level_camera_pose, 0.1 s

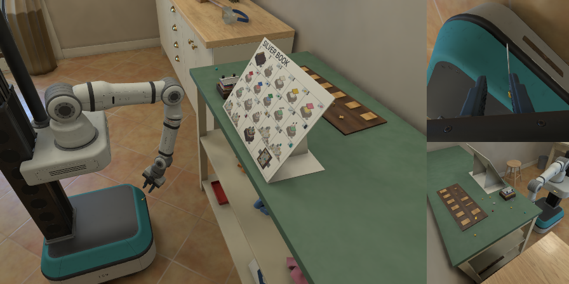R -352 1197 1047, -47 88 -2, 78 41 -47, 28. Base. Camera 1506, 0 64 77, 100 1 0
R412799512453588498578541453028 B500500500

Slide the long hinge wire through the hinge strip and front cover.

R415803514452588504577544454015
